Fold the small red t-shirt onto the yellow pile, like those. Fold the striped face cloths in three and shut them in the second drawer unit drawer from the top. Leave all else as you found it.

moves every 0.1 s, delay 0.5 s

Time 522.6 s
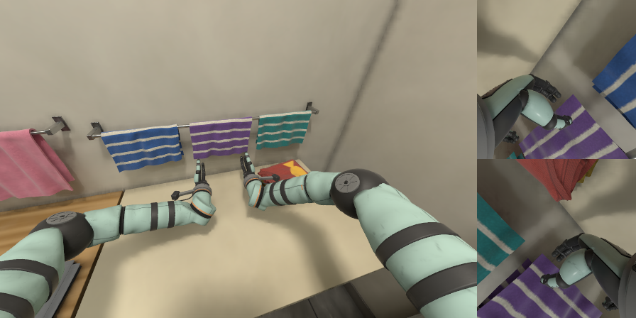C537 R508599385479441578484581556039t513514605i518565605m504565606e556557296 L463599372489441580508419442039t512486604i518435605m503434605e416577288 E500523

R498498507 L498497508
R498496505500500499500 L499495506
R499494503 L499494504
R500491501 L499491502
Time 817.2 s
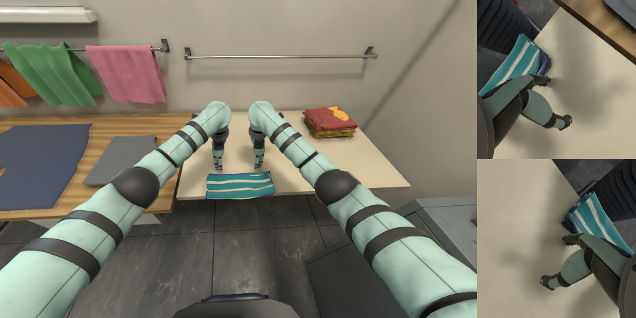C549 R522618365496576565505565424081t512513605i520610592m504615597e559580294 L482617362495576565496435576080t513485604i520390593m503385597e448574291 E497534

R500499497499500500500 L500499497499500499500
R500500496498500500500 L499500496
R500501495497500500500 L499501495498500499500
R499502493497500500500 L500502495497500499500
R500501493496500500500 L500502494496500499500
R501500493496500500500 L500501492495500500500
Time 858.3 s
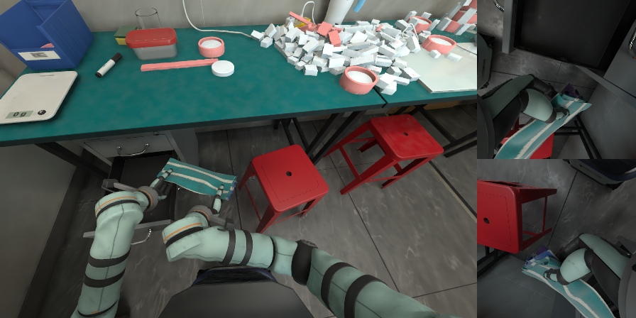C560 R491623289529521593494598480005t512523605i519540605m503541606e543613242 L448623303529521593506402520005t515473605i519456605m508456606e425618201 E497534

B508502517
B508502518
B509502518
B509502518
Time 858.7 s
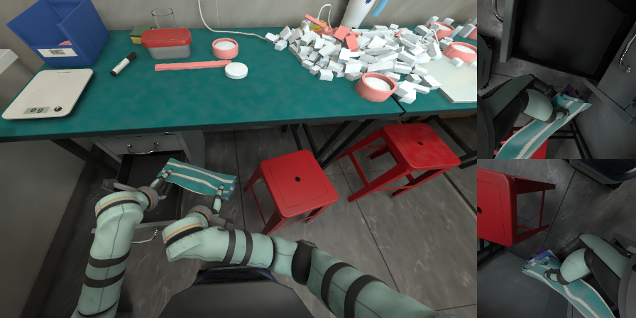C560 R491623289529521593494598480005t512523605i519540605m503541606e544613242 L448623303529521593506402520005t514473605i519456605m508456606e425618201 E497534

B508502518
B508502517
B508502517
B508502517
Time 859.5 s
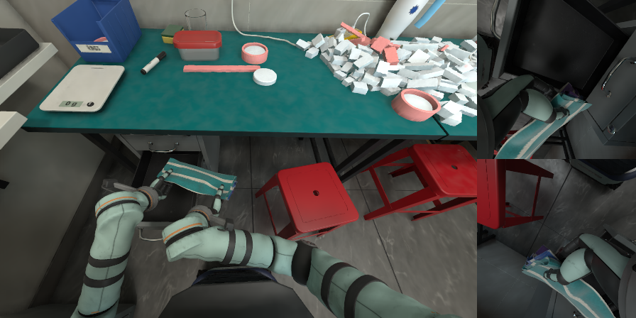C560 R491623289529521593494598480005t512523605i519540605m503541606e544613242 L448623303529521593506402520005t514473605i519456605m508456606e425618201 E497534

B507502515
B507502515
B507501514
B506501513
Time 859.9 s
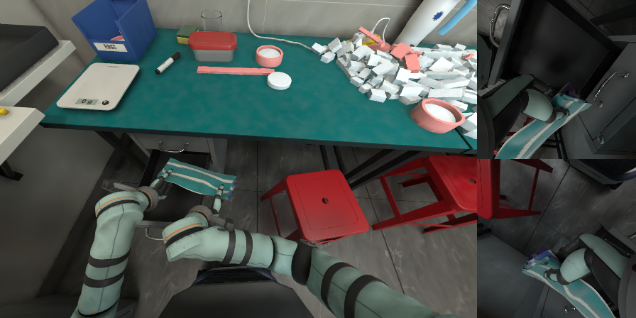C560 R491623289529521593494598480005t512523605i519540605m503541607e544613241 L448623303529521593506402520005t514473605i519456605m508456606e425618201 E497534

B505502513
B505502512
B505501511
B505501510
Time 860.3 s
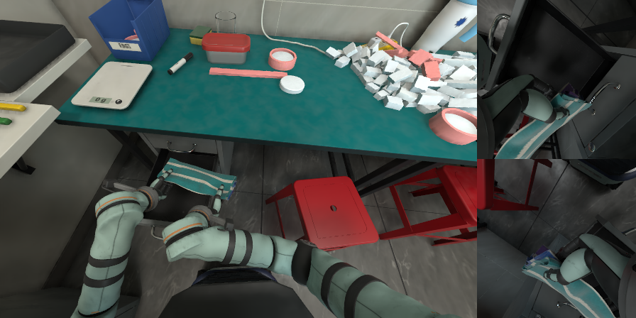C560 R491623289529521593494598480005t512523605i519540605m503541607e544613242 L448623303529521593506402520005t514473605i519456605m508456606e425618201 E497534

B505501509
B504501509
B503501508
B503501507
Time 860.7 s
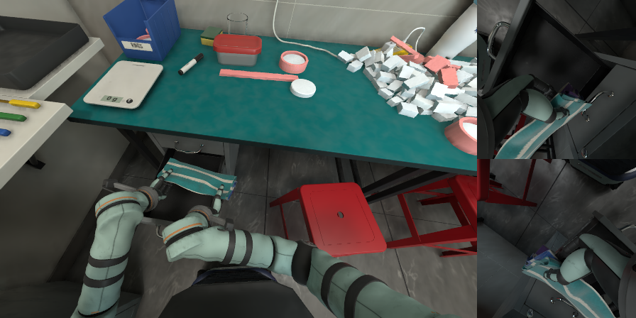C560 R491623289529521593494598480005t512523605i519540605m503541607e544613242 L448623303529521593506402520005t514473605i519456605m508456606e425618201 E497534

B503500505
B502500504
L501498500 B502501504
hold
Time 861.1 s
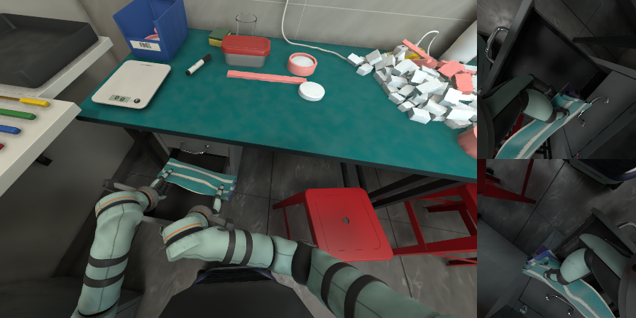C560 R491623289529521593494598480005t512523605i519540605m503541607e544613241 L448623303529521593506402520005t514473605i519456605m508456606e425618201 E497534

B501500502
B501500502
B505501511
B512503527
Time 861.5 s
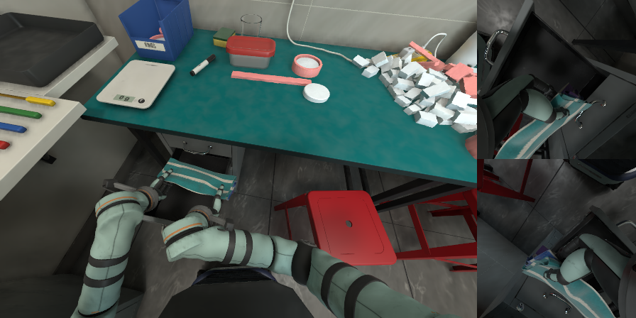C560 R491623289529521593494598480005t512523605i519540605m503541607e543613242 L448623303529521593506402520005t514473605i519456605m508456606e425618201 E497534

B517505537
B517504535
B511502522
hold
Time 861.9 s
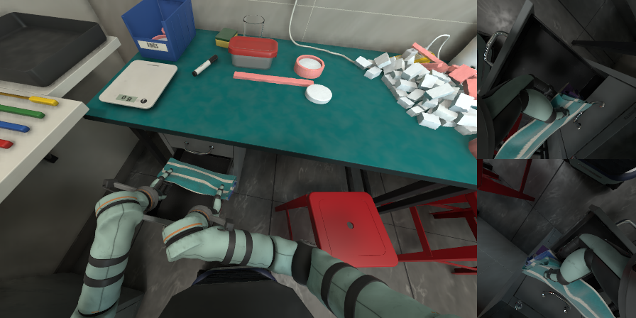C560 R490623289529520594494598480005t512523605i519540605m503541607e543613242 L448623303529521593506402520005t514473605i519456605m508456606e425619202 E497534

hold
hold
hold
hold
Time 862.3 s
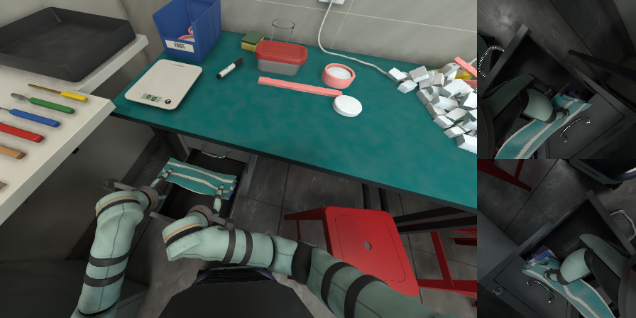C561 R491623289529521593495598480005t512523605i519540605m503541607e544612240 L448623303530521593506402520005t514473605i519456605m508456606e426618200 E497534

hold
hold
hold
R501502501 L501502501e496499502
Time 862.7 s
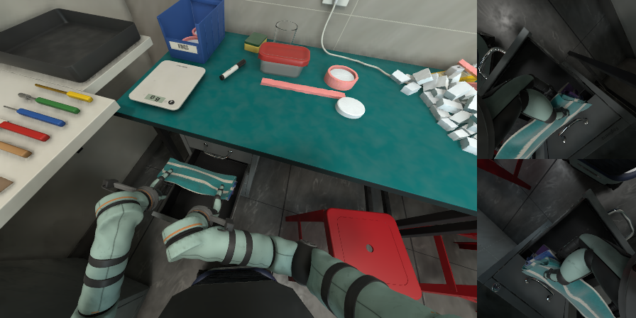C560 R491623289529521593494598480005t512523605i519540605m503541607e544613242 L448623303529521593506402520005t514473605i519456605m508456606e425618201 E497534

R502506503 L501506502e491498503
R502510504 L502510504e486497504
R502514505 L502513505e483496506
R503515506 L502514506e484495507
R503514507 L502514506e490497506
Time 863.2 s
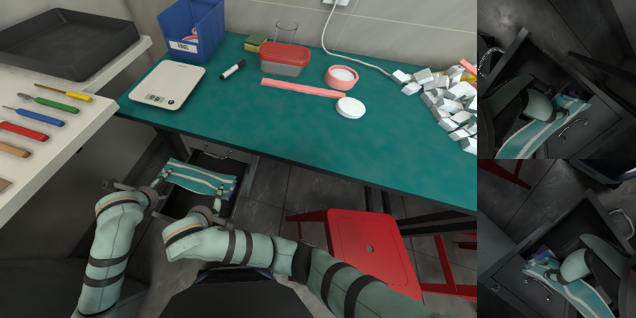C560 R491623289529521593494598480005t512523605i519540605m503541607e544612242 L448623303529521593506402520005t514473605i519456605m508456606e424618201 E497534

R503514507 L503513506e491497507
R503514507 L503514506e489496509
R503514506 L502514507e493497509
R503514507 L502514507e498500508
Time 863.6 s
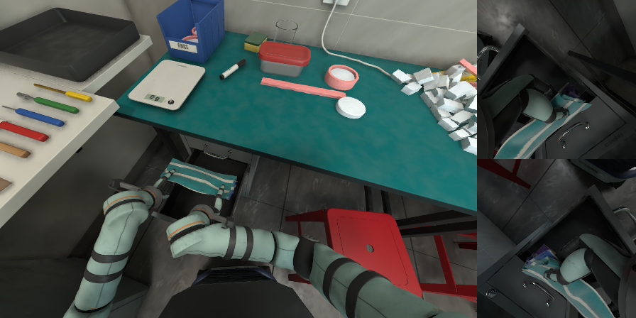C560 R491629291529520593494598480005t512523605i519540605m503541607e547611246 L449629305529521593506402520005t514473605i519456605m508456606e418616203 E497534

R503514507 L503514507e496499510
R503514507 L503514507500499500500e492497512
R504514507 L502513507
R504514507 L503513507
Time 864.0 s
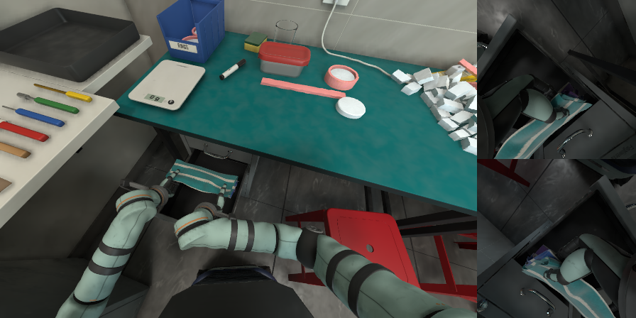C560 R492636295529520593494598481005t512523605i519540605m503541607e549609251 L450636309529521593506402520005t514473605i519456605m508456606e414615206 E497534

R503513508 L503513507
R503513508 L503513508
R504512509 L504512509e500498514
R504511510 L504512509e496496517
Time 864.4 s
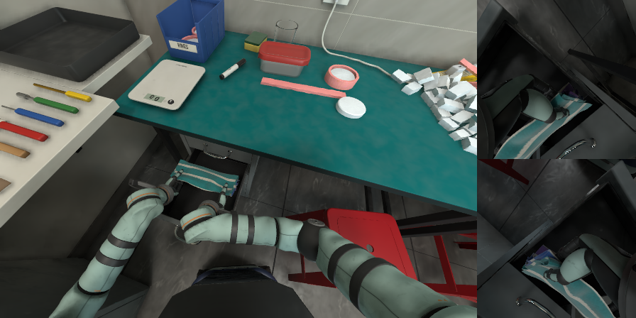C560 R493643298529520593494598480005t512523605i519540605m503541607e551608254 L451643312529521594506402520005t514473605i519456605m508456606e413614210 E497534

R504511511 L503511511
R505510511 L504510512
R505509513 L505508512
R505508513 L505507513
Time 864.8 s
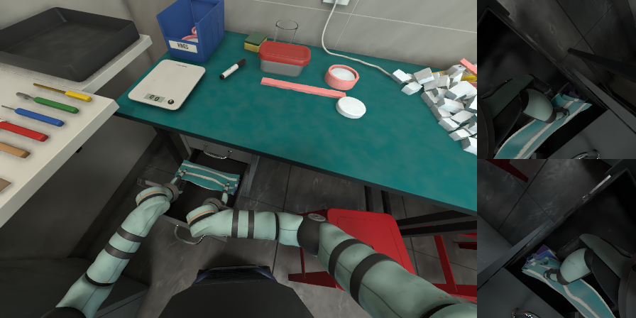C560 R495650302529520593494598480005t512523605i519540605m503541607e551606257 L452650316528521594506402520005t514473605i519456605m508456606e413614214 E497534

R505506513 L504507514
R505506514 L504506514
R504504511 L504504511
R503502508 L503502507
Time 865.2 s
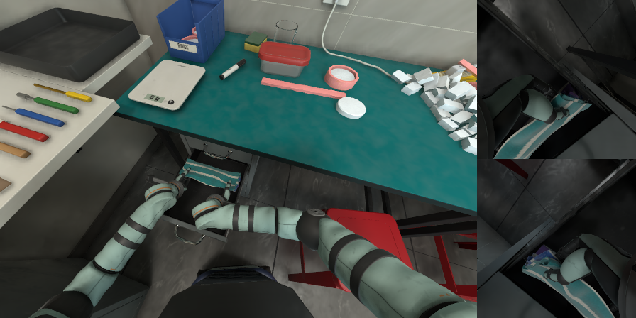C560 R496655307529520593494598480005t512523605i519540605m503541607e550604259 L453655321529520594506402520005t514473605i519456605m508456606e415614220 E497534

L502499503
R501498500 L501498501
R501498499
hold
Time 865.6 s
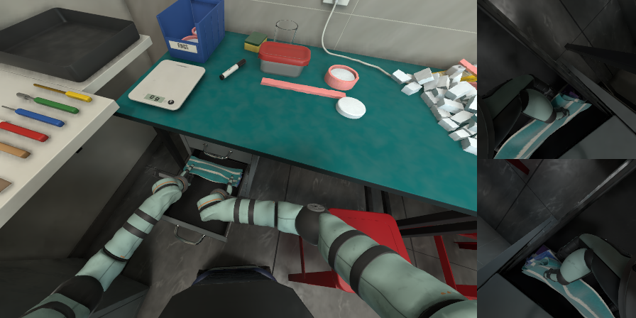C560 R498659314529520593494598480005t512523605i519540605m503541607e550602262 L455659328529521594506402520005t514473605i519456605m508456606e417614226 E497534

L500498499
hold
hold
hold
